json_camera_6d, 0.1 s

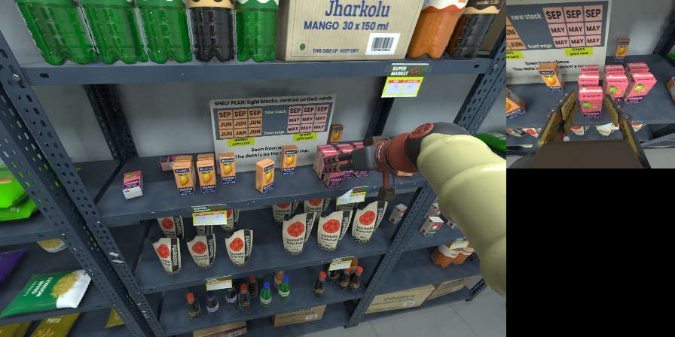R 256 -14 602, -14 7 99, 99 -10 14, 58. Base. Head -10 32. Camera 397, 0 -85 -53
{"arm": {"position": [0.256, -0.014, 0.602], "rotation": [-0.104, -0.993, 0.053, 0.985, -0.096, 0.142], "gripper": 0.058}, "base": [0.000, 0.000, 0.000], "head": [-0.174, 0.559]}

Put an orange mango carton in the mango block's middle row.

{"arm": {"position": [0.256, -0.015, 0.594], "rotation": [-0.104, -0.993, 0.053, 0.985, -0.096, 0.142], "gripper": 0.068}, "base": [0.000, 0.000, 0.000], "head": [-0.176, 0.561]}
